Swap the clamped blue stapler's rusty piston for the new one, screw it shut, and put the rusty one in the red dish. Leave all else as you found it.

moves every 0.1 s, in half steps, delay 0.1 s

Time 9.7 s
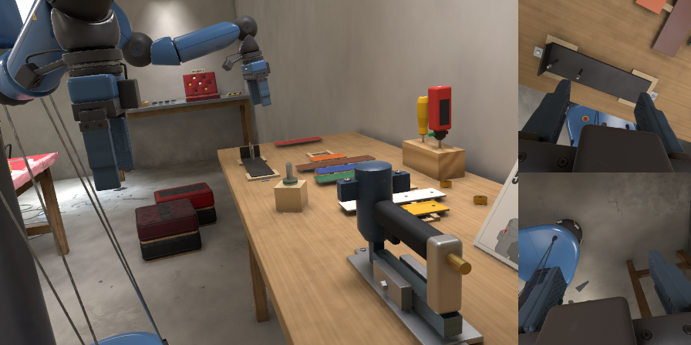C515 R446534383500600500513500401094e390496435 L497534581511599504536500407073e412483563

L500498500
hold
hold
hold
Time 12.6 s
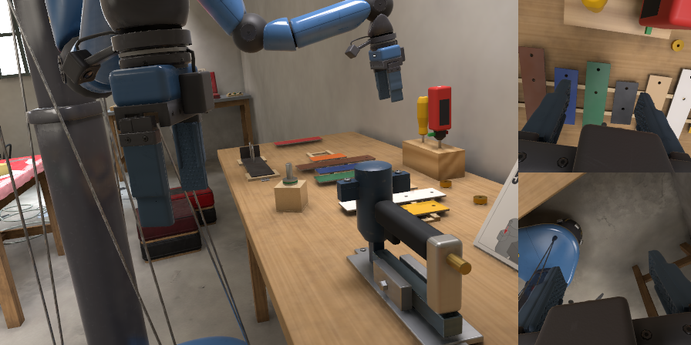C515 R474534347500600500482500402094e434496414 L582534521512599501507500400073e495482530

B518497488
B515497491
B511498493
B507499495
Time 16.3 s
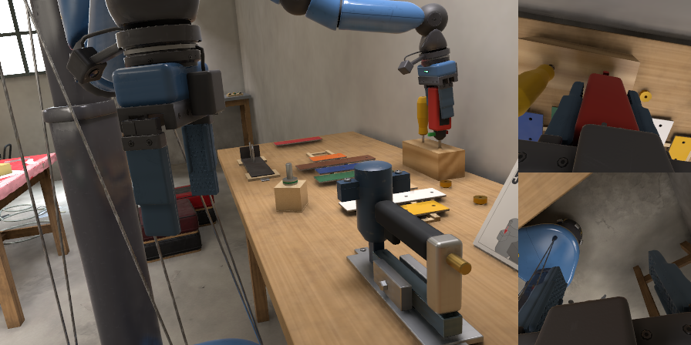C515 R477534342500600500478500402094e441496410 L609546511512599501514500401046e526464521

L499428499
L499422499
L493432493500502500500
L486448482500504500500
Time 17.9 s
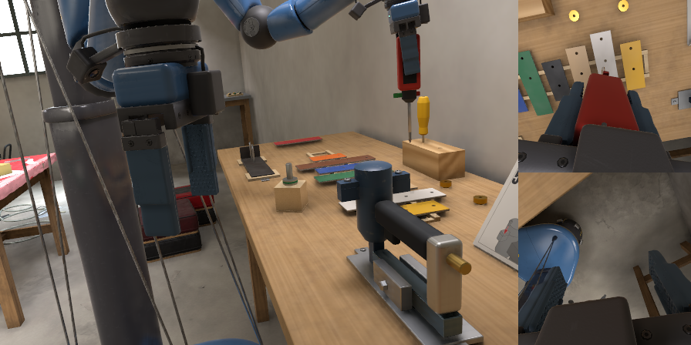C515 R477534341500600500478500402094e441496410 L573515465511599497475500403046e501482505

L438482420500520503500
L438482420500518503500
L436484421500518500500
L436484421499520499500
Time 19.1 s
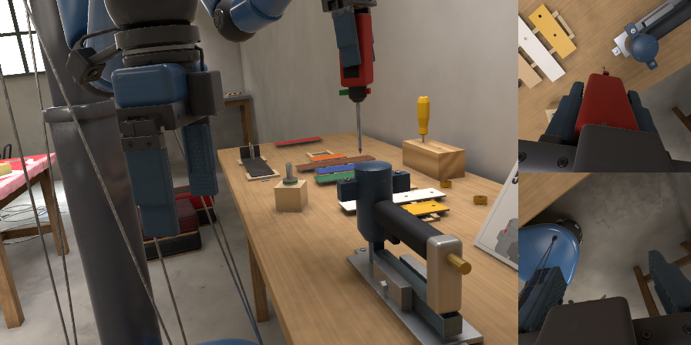C515 R477534341500600500478500402094e441496410 L537507419509599494441500420046e489477484

hold
hold
hold
hold
L508496483
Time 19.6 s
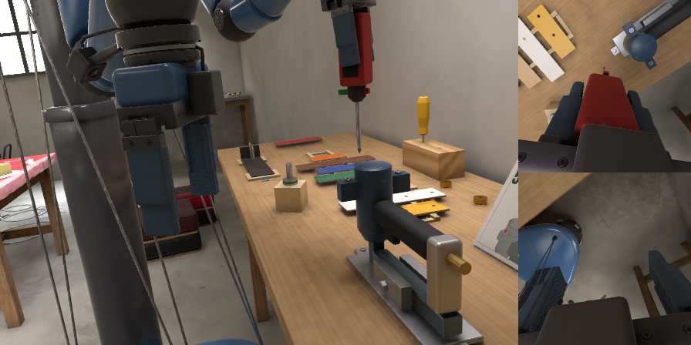C515 R477534342500600500478500402094e441496410 L536506419509599494440500420046e489477483

L516496464
L524496446
L530496436
L530498436499500499500
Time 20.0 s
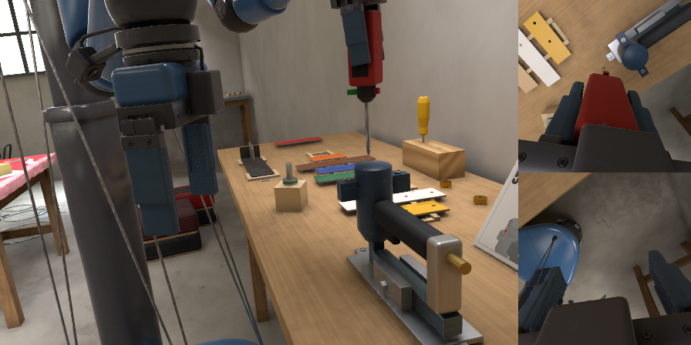C515 R477534342500600500478500402094e441496410 L540506411508599494440500420046e492472478

L525502445
L516508464
L508512483
L501508496
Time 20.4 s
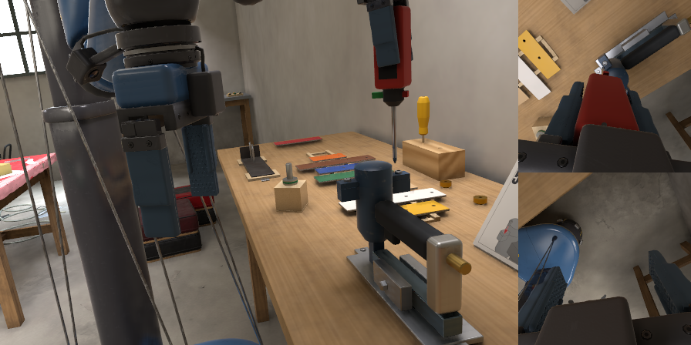C515 R477534341500600500478500402094e441496410 L545508399509599494440500420046e496460469

L500500500
hold
hold
L499498501
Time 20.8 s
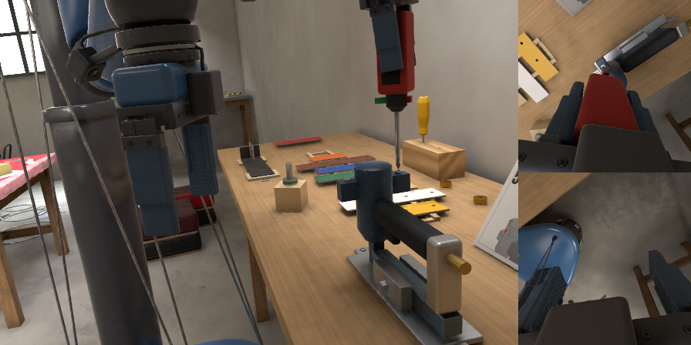C515 R477534342500600500478500402094e441496410 L546509398509599493440500420046e497460469

L500504503
L500510503
L500518503
L499526501
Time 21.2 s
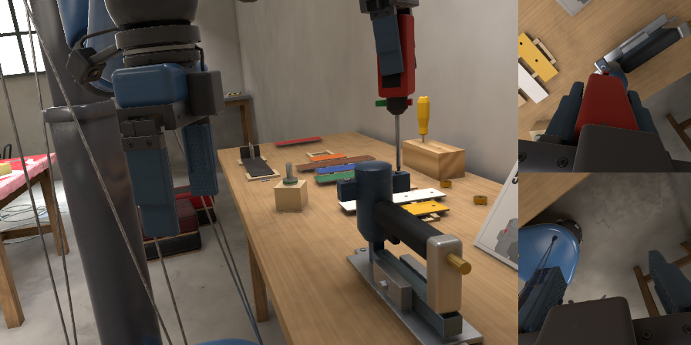C515 R477534341500600500478500402094e441496410 L546511399509599493440500420046e497460469

L499530501
L501526501
L501522501
hold
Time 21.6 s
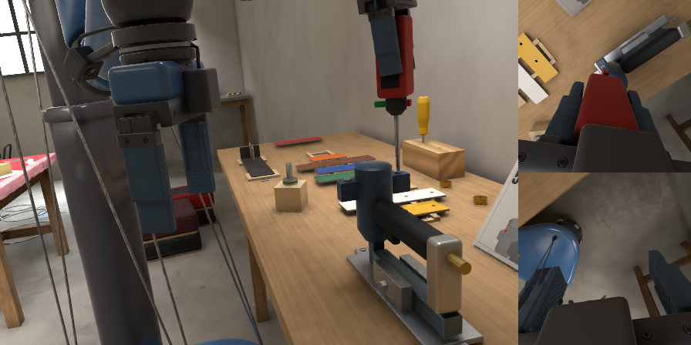C515 R476533342500600500478500402094e441496410 L546510399510599493440500420046e497459469

L501522501
hold
hold
hold
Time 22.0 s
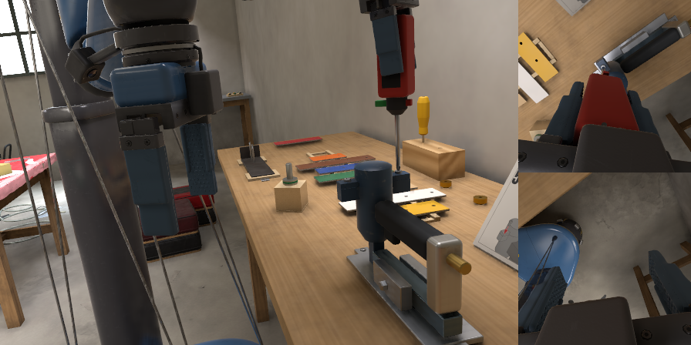C515 R476534342500600500478500402094e441496410 L546510399509599493440500420046e497459468

L501520501
hold
L501520501
L501518501
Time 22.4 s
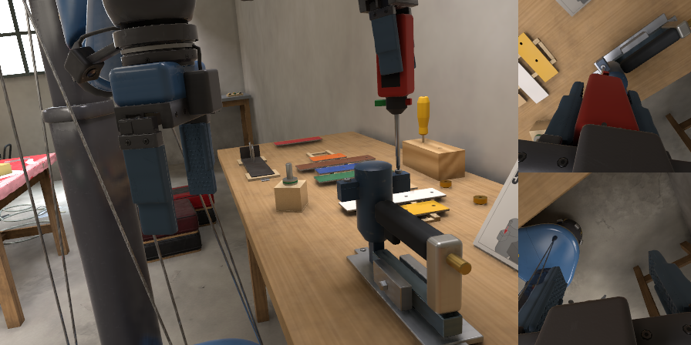C515 R476533342500600500478500402094e441496410 L546510399509599493440500420046e497459469

hold
L500518503
hold
L501518501
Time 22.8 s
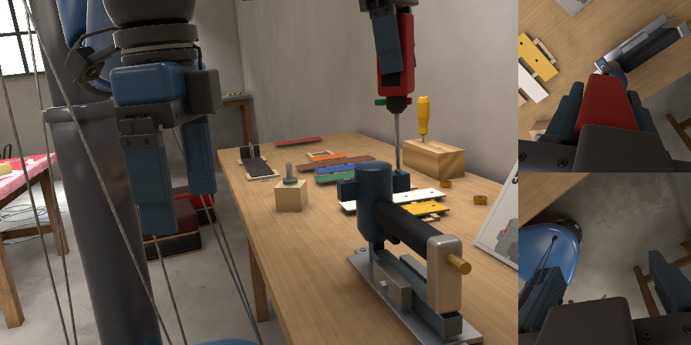C515 R476533342500600500478500402094e441496410 L546510399509599493440500420046e497459469

hold
L501518501
hold
hold
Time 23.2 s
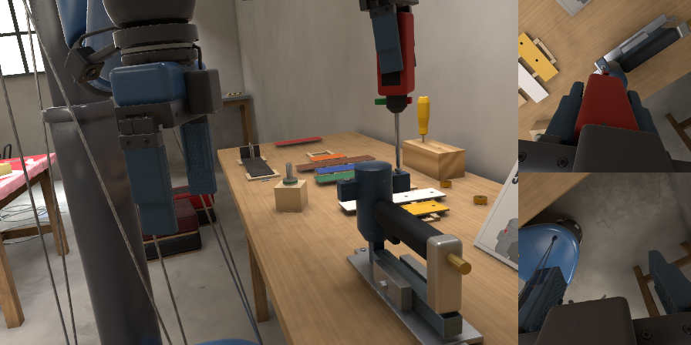C515 R476533342500600500478500402094e441496410 L546510399509599493440500420046e497459468

L500518503
hold
hold
hold
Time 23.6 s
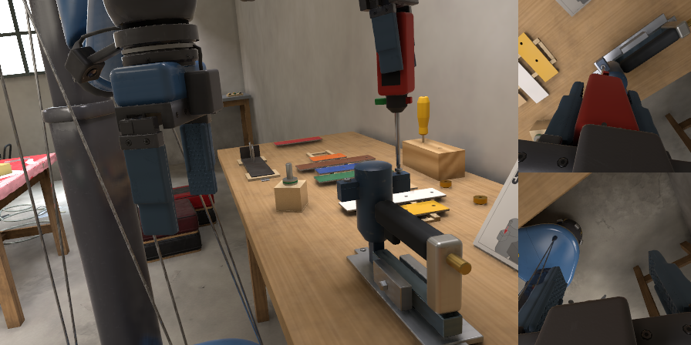C515 R476533342500600500478500402094e441496410 L546510399509599493440500420046e497460469

hold
hold
hold
hold
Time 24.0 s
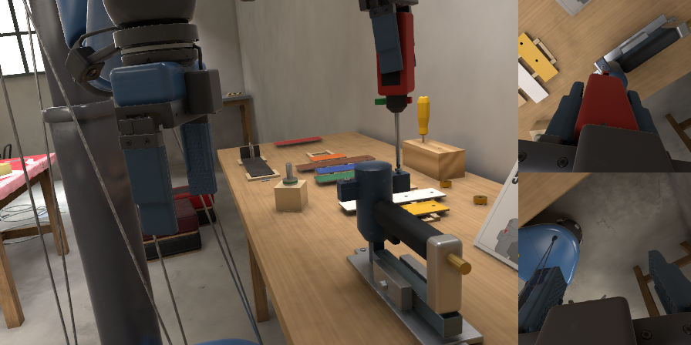C515 R476533342500600500478500402094e441496410 L546510399509599493440500420046e497460469

hold
hold
hold
hold
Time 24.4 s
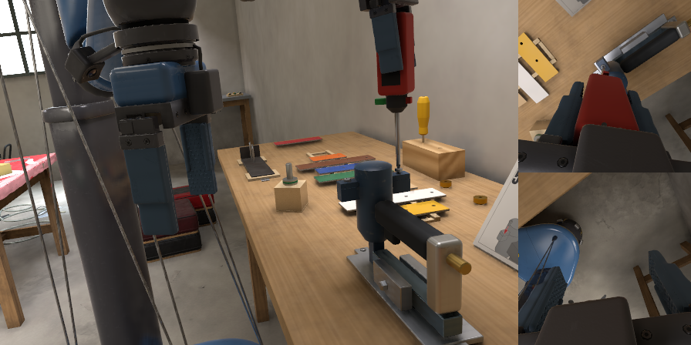C515 R476533342500600500478500402094e441496410 L546510399509599493440500420046e497460469

hold
hold
L500494500
L497472500
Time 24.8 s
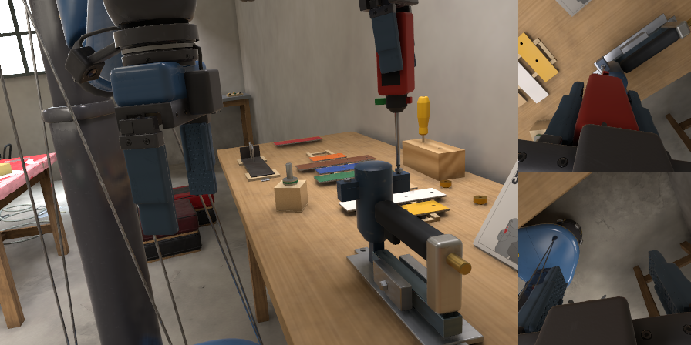C515 R476533342500600500478500402094e441496410 L546510399509599493440500420046e497460469

L484460497
L461464495
L432480492
L416492489
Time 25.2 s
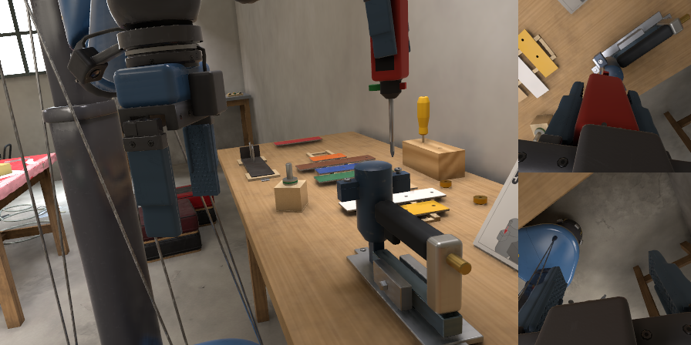C515 R477534341500600500478500402094e441496410 L542504398509599493440500420046e495461468

L427508488
L450520490
L477530496
L496532499
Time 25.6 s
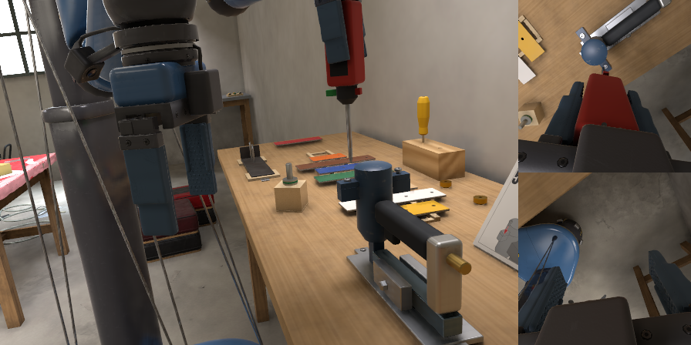C515 R476534341500600500478500402094e441496410 L527505396509599493440500420046e487466469

L501522501
hold
hold
hold
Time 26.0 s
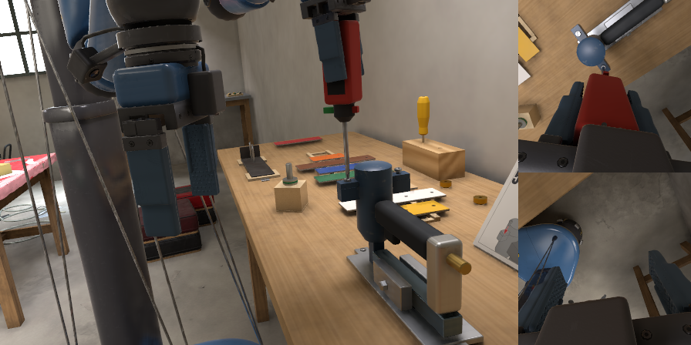C515 R477534341500600500478500402094e441496410 L526510395509599493440500420046e486467470

hold
hold
L500500500
L500506500
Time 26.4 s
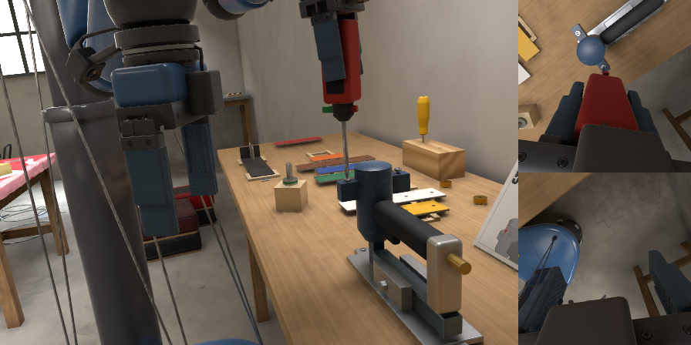C515 R477534341500600500478500402094e441496410 L526510395509599493440500420046e486467470

L500514500
L500526500
hold
L500522500
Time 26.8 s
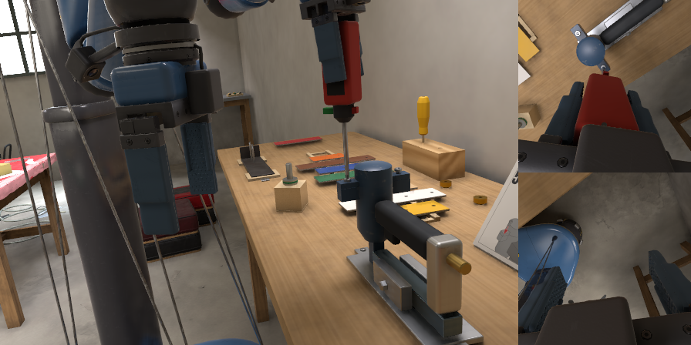C515 R476533342500600500478500402094e441496410 L526511395509599494440500420046e486466469

L500520500
L500518500
hold
hold
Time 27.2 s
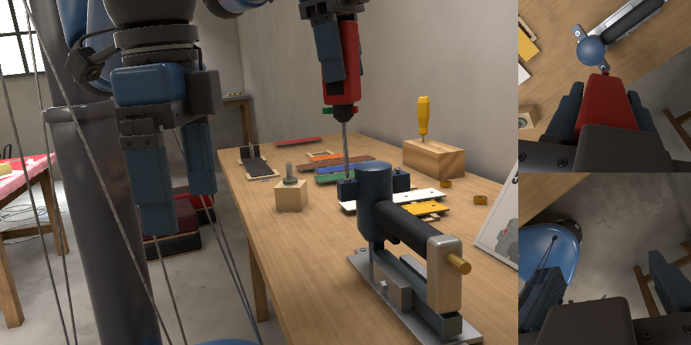C515 R476534342500600500478500402094e441496410 L526510395509599494440501420046e486467469

hold
hold
L500518500
hold
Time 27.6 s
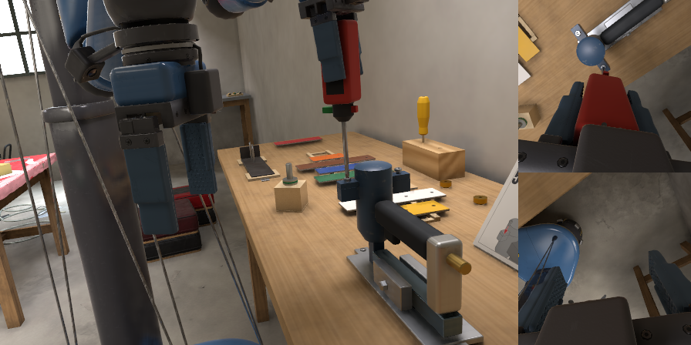C515 R476533342500600500478500402094e441496410 L526510395510599493440500420046e486467469

L501516501
hold
L500516500
L500514500
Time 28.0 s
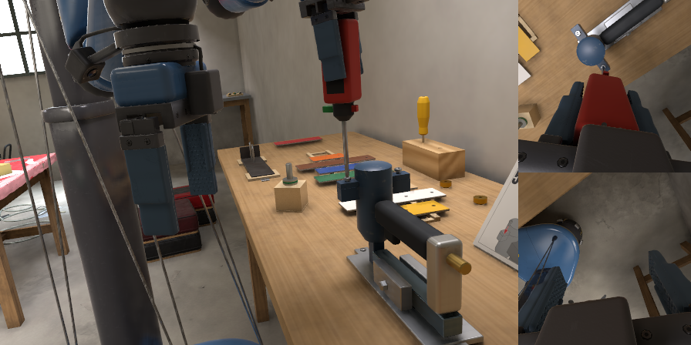C515 R476534342500600500478500402094e441496410 L526510395509599494440500420046e486467469

hold
hold
hold
hold
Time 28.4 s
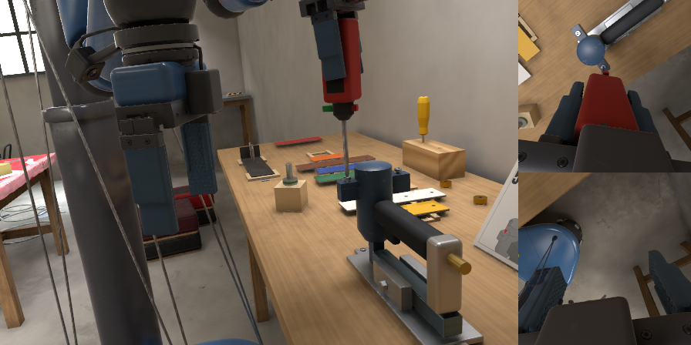C515 R476533342500600500478500402094e441496410 L526510395509599494440500420046e486467469

hold
hold
L499514501
hold
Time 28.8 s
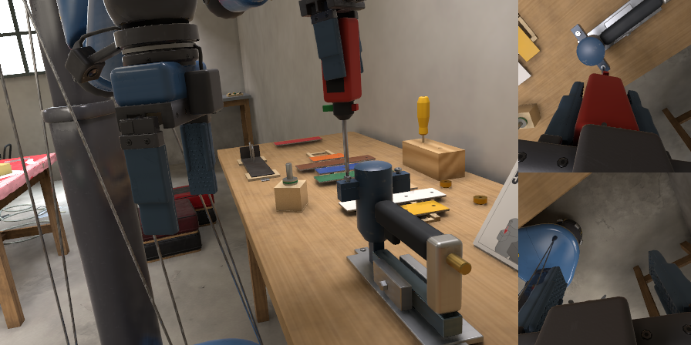C515 R476533342500600500478500402094e441496410 L526510395509599493440500420046e486467469

hold
hold
hold
hold
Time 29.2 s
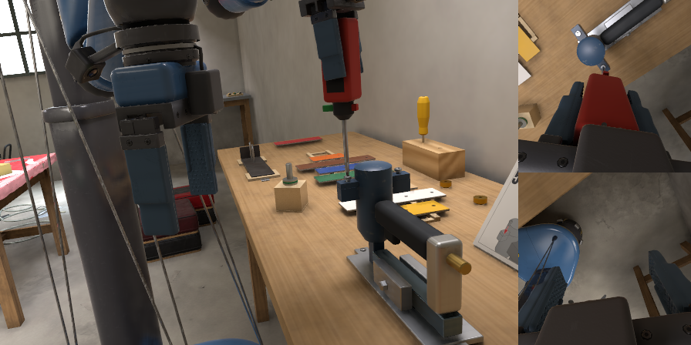C515 R476534342500600500478500402094e441496410 L526510395509599493440500420046e486467469

hold
hold
hold
hold
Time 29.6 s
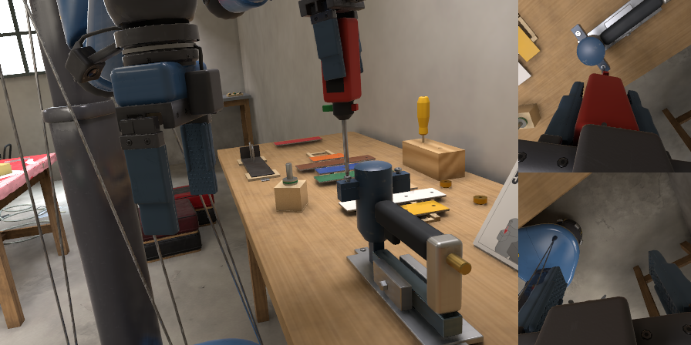C515 R476533342500600500478500402094e441496410 L526510395509599493440500420046e486467469

hold
hold
hold
hold
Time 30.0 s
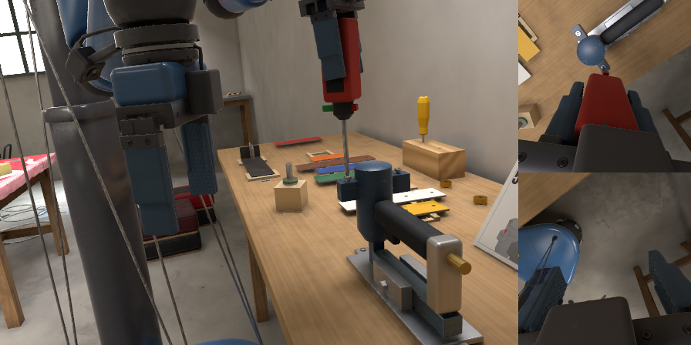C515 R476533342500600500478500402094e441496410 L526510395509599493440500420046e486467469

hold
hold
R518500516500496500500 L500494503
R539498535500492500496 L503474505
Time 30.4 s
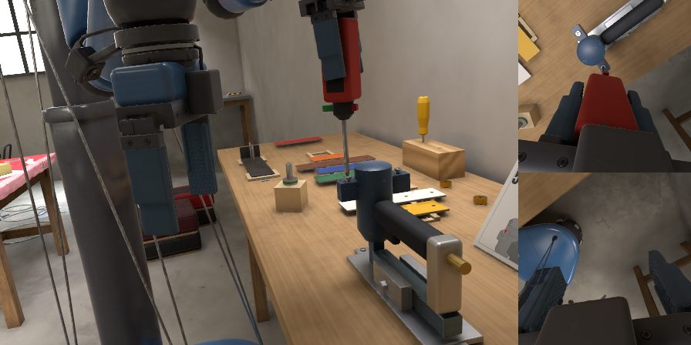C515 R476533342500600500478500402094e441496410 L526510395509599493440500420046e486467469

R555496552500490500500 L513466525
R566494564500488500494 L521474548
R571494571500488500500 L529494572
R572494573500486500497 L536506586
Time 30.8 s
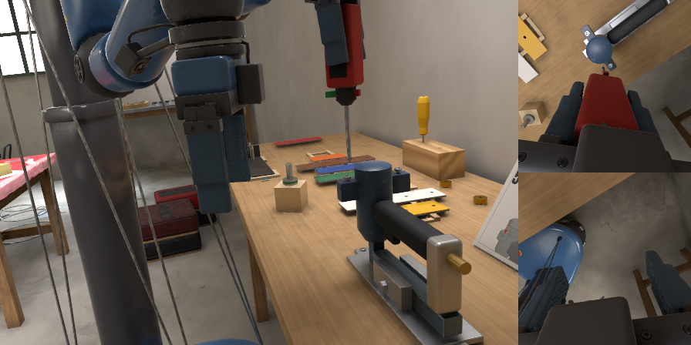C515 R486533350500600500485500401088e442497413 L528505399509599493440500420046e487469472

R570494571501486499500 L540514590
R570496568501488499500 L542516588
R572498567501486499500 L540516587
R572496567501486499495 L539514586
